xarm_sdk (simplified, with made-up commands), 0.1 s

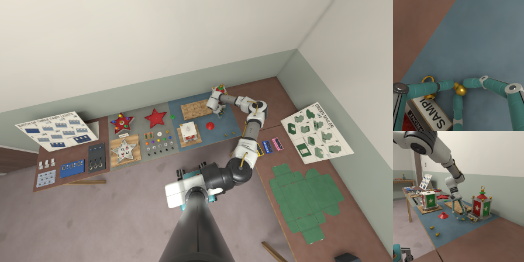R 564 -424 15, 8 -46 -89, -14 88 -46, 17, tips 0 -15 199, 14 7 199, -13 6 199. Base. Camera 38 -24 1143, 35 -10 -93, -28 -96 0
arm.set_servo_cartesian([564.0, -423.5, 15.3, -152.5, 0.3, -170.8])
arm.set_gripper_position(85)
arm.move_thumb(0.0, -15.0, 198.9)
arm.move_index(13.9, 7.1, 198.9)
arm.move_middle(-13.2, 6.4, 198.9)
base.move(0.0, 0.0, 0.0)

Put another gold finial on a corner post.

arm.set_servo_cartesian([563.4, -423.0, 28.7, -152.5, 0.3, -170.7])
arm.set_gripper_position(14)
arm.move_thumb(0.0, -11.7, 197.8)
arm.move_index(7.9, 4.9, 197.1)
arm.move_middle(-6.9, 3.8, 197.4)
